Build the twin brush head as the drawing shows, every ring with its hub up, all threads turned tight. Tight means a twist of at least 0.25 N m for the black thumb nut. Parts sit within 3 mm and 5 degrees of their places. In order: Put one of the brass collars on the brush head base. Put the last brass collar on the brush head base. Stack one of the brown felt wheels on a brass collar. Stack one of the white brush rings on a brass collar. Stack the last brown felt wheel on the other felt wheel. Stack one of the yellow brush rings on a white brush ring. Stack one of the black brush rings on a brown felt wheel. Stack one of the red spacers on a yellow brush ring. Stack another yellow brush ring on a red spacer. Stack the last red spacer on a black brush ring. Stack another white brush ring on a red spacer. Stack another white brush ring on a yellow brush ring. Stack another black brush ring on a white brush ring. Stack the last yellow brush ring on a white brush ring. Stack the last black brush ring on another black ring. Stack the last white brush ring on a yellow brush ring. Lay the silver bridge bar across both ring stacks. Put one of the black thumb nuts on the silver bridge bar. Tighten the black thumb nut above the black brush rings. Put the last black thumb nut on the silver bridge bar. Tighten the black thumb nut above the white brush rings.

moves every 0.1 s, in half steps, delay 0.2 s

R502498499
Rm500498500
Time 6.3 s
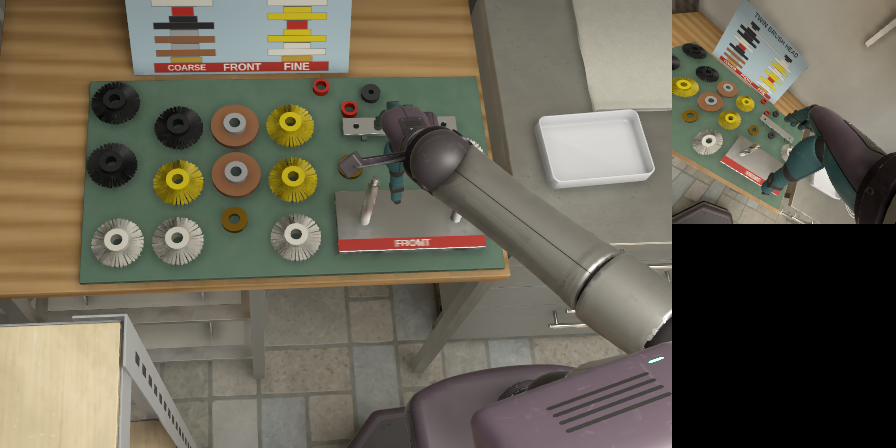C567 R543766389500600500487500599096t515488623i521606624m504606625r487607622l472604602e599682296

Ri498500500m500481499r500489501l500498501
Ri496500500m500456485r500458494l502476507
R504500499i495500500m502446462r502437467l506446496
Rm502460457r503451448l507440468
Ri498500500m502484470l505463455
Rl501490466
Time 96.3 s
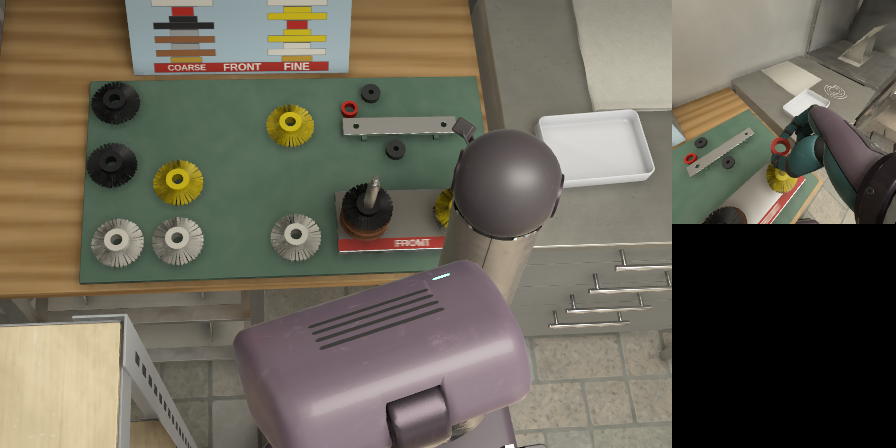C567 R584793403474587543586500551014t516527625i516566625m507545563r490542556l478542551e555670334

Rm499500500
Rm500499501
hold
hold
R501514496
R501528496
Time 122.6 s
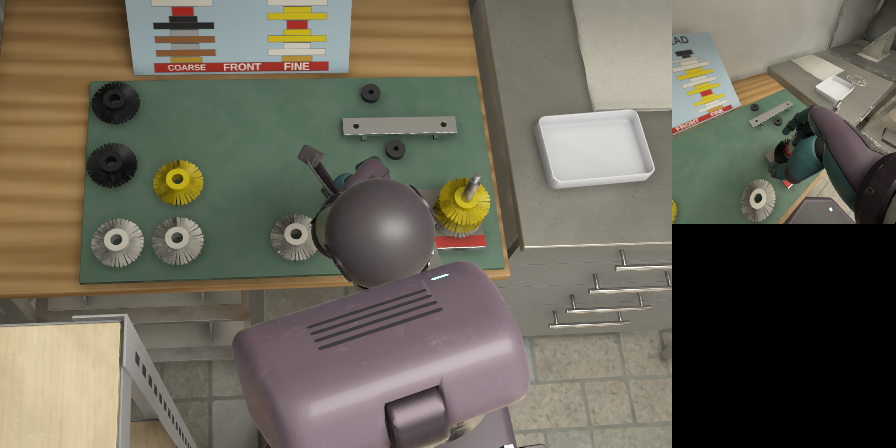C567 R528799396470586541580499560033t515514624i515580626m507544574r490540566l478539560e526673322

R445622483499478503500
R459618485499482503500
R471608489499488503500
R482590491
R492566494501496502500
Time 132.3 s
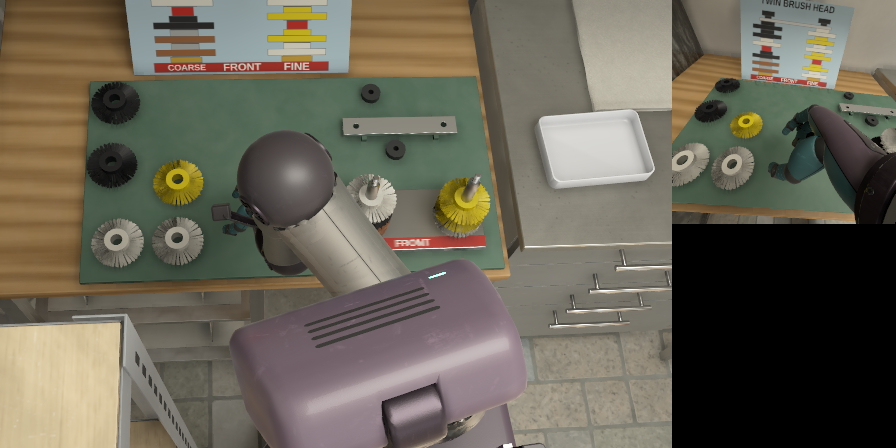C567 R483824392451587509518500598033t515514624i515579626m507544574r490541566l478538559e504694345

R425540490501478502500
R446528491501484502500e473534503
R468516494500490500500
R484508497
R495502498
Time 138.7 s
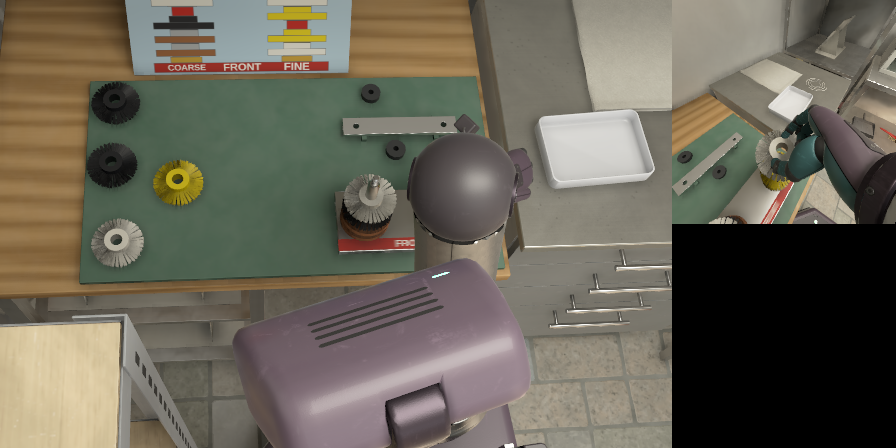C567 R586791401482586547594500535023t514521624i514571625m507545563r490543556l478542551e545671333

hold
R503512501
R503528503
R504544505e492528568
R503554503e492536581
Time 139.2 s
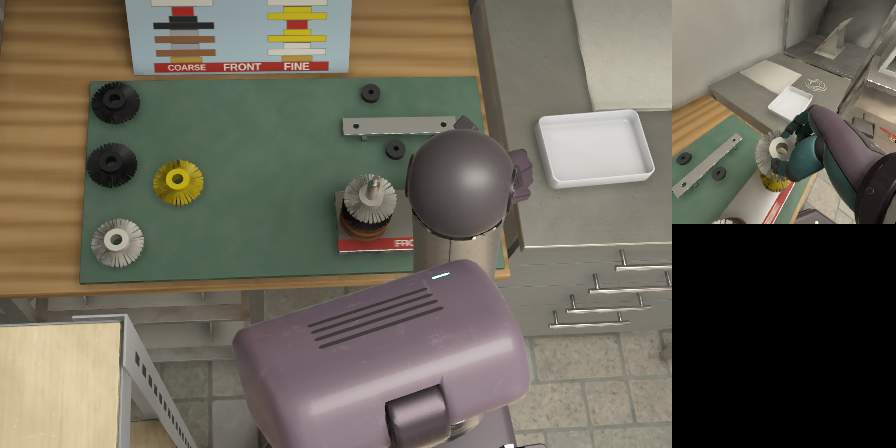C567 R586793401483586547594500535023t514520624i514571625m507545563r490543556l478542551e544671334

R502562499e495542589
R501566497
R501574497t503518496i503482496
R501580497
R501570497
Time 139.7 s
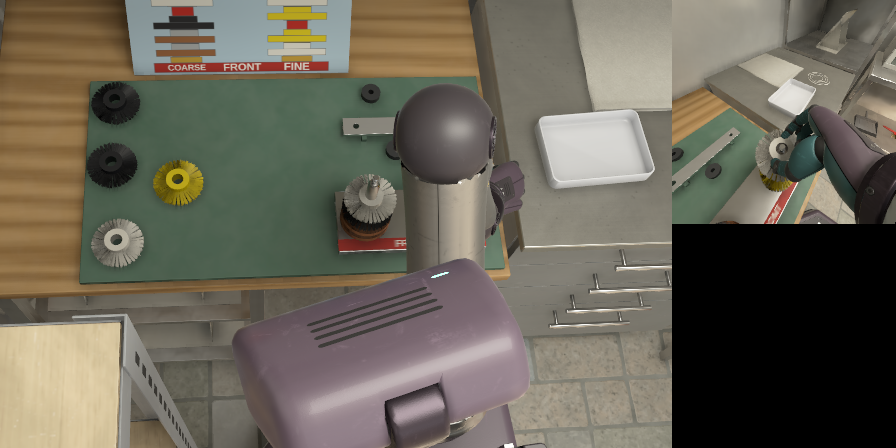C567 R586805402483586547594500535023t514520624i514570625m507545563r490543556l478542551e543678350

R501552497
R501528497
R501514497t502514497i502487497
Rt500505499i500495499
R501500497t500499500i500501500
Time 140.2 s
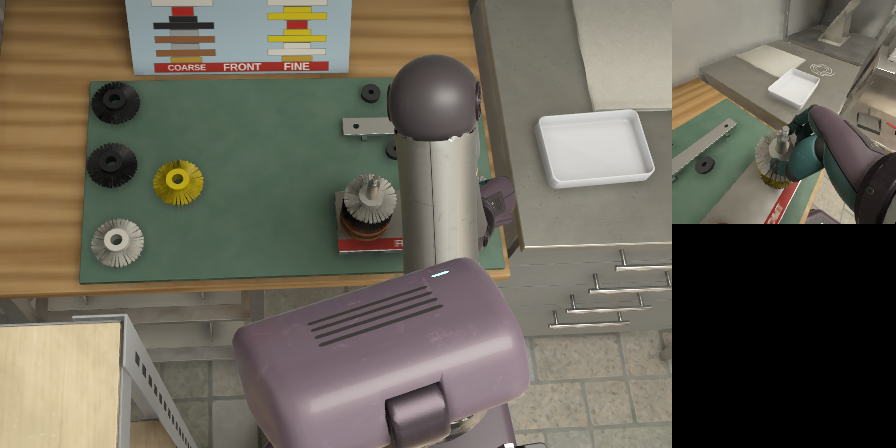C567 R586817402482586547594500535023t515520624i515570625m507545563r490543556l478542551e544690367

Rt500497500i500503500
Rt500495500i500505500
Rt500493500i500508500m500499505r500498503l501498503
Rt500497500i500506500m500498507r500497504l500499503
Rm500499507r500499505l500499504
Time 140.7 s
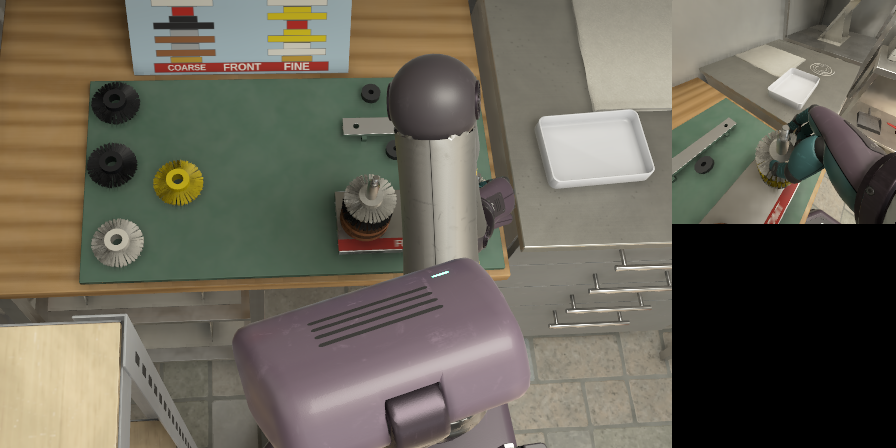C567 R586817402482586547594500535030t515516624i515575626m507545563r490543556l478542551e544691367

Rm499500506r500499503
R501490497
R501474497r500500502l501498503
R501450497m500500501r500500502l501498503
R502422499r500500502l501499503
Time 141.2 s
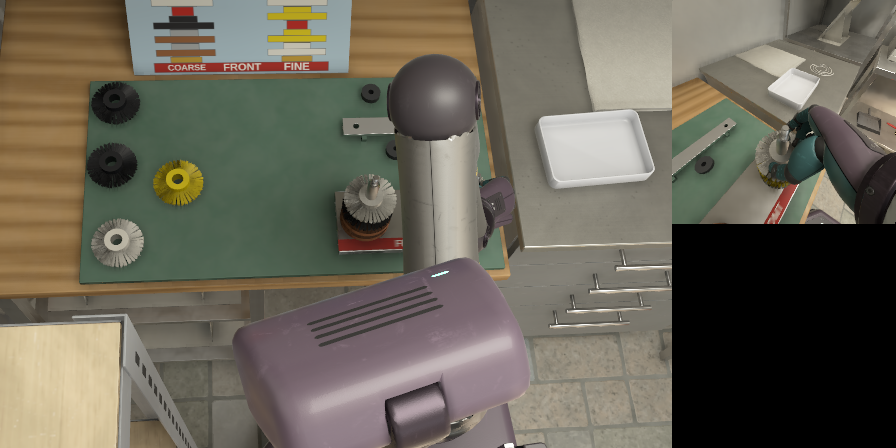C567 R586817402482586547594500535033t515514624i515580626m506543573r490540562l478540556e544691367

R500394500r500500502
R497374499499498498500r500500502
R477376502500494500500r500500502
R447396506500486500500
R415426512499480503500e497468376
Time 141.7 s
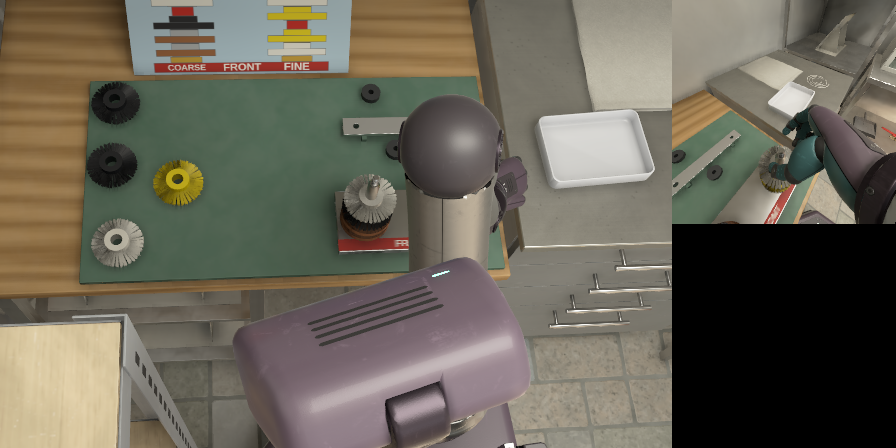C567 R586797402483587547594499535033t515514624i515580626m506543574r490540565l479539559e544676345

R390464517499472503500e493486426
R376496520499468503500
R369522520500466500500
R369536520500466500500
R369544520500466500500
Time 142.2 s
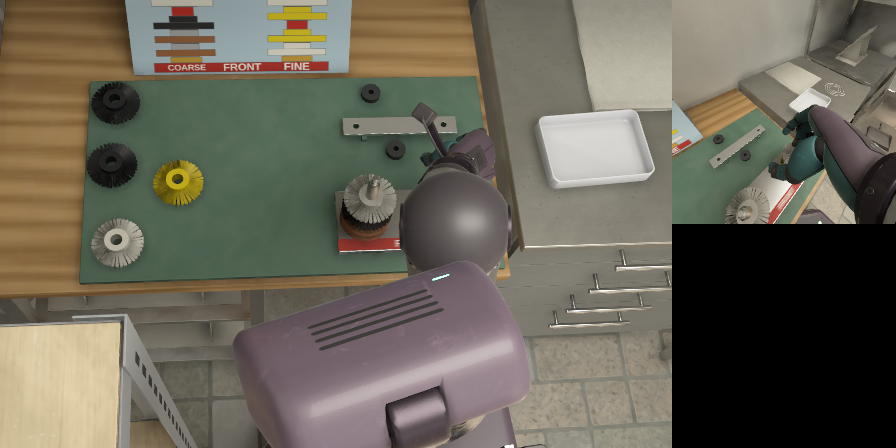C567 R566786405475587543586500551033t515514624i515580626m506543574r490540566l479539559e542669322

R371546519501466502500
R371546519501466502500
R371546519501466502500
R369546520501466502500
R371548519500468500500
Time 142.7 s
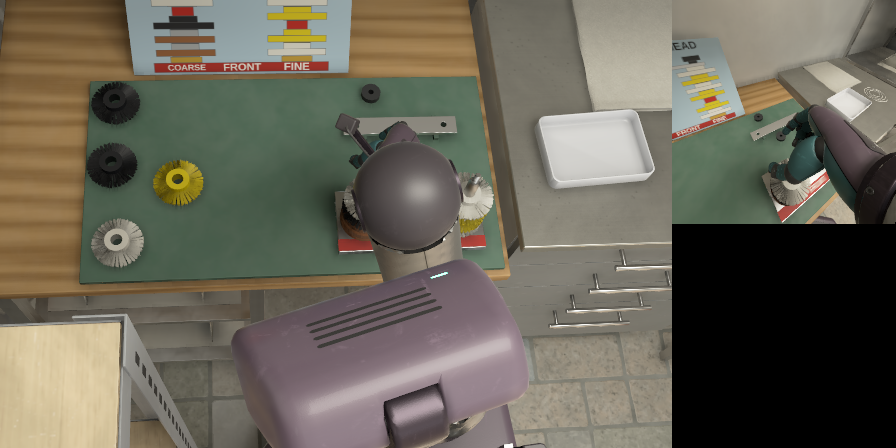C567 R538796410465587536571500570033t515514624i515580626m506543574r490540566l479539559e532673331

R371548517500468500500
R371548519500468500500
R371546519501466502500
R371546519501466502500e449548537
R373546519501466502500e451550536
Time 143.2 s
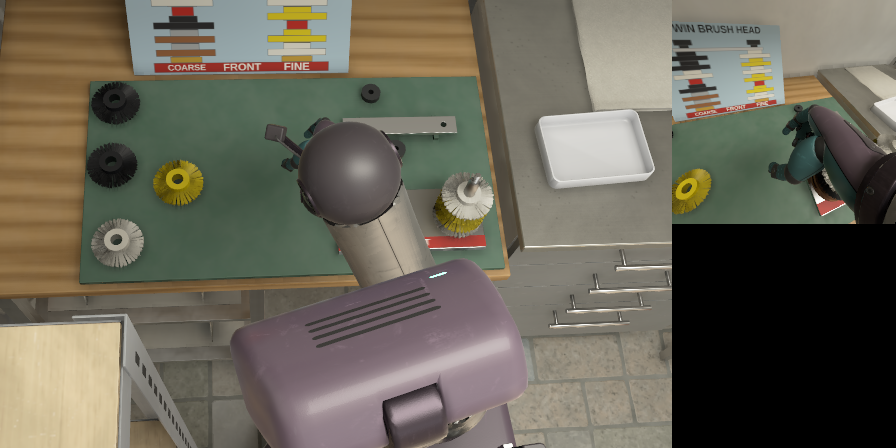C567 R509806414458587526553500585033t515514624i515580626m506543574r490540566l479539559e520681340

R371546519500466500500
R371546519500466500500
R372546521500468500500
R372546521501468502500
R371546519501468502500
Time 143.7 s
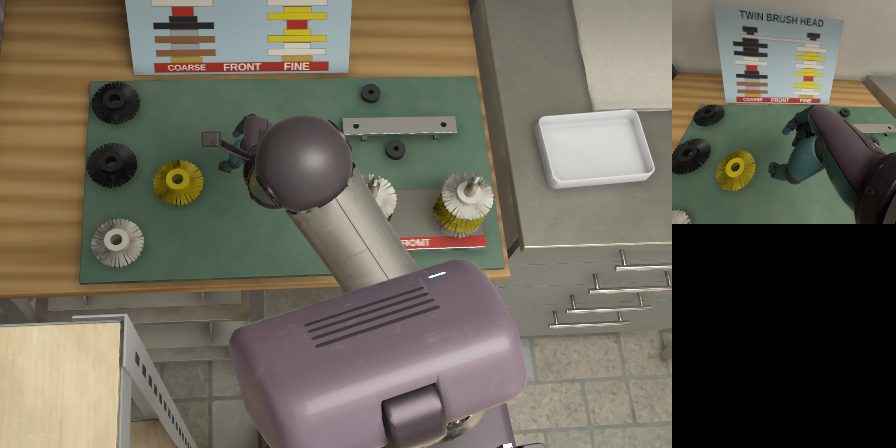C567 R481816418453587515530500595033t515514624i515580626m506543574r490540566l479539559e510692348

R371546519501466502500
R371546519500466500500
R372546521500466500500
R376544522500468500500
R388538520501472502500
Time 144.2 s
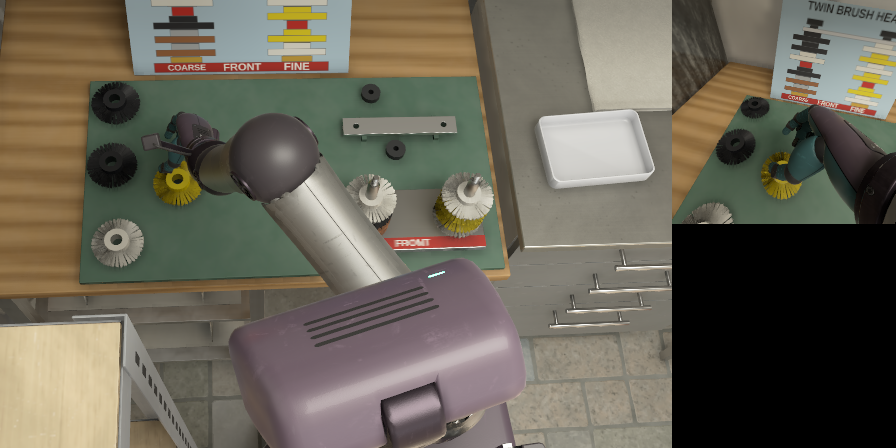C567 R453827423451587503506500600033t515514624i515580626m506543574r490540566l479539559e502705356

R406532516501476502500
R432522511501482502500
R456514509
R479506505500494500500
hold
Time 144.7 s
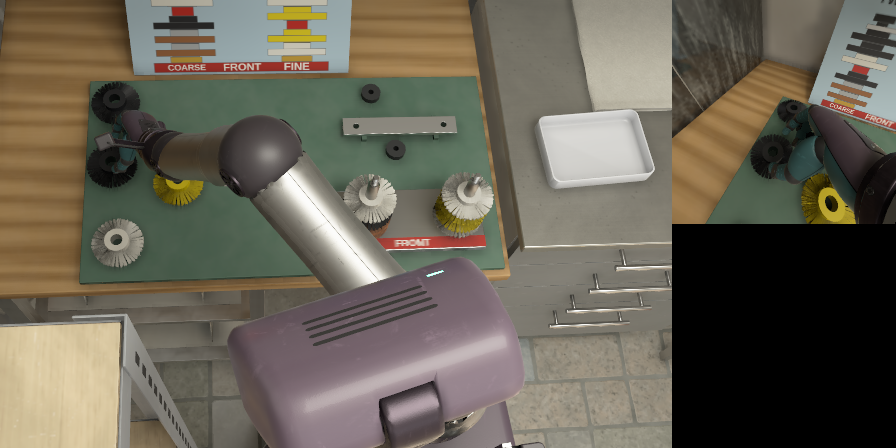C567 R431835426451587493487500599033t515514624i515580626m506543574r490540566l479539559e498719364

R497498499
hold
R501498497
hold
hold
